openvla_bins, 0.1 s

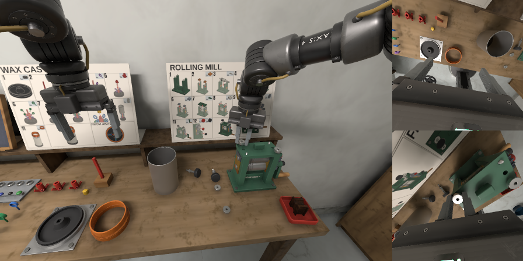R 169 37 537, 0 86 52, 92 21 -34, 22. L -268 9 382, 0 85 52, 100 -5 8, 110. Base. Camera 498, 0 -86 -52

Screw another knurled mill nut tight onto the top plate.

128 128 128 128 146 139 29 128 128 128 128 128 128 255 128 128 128
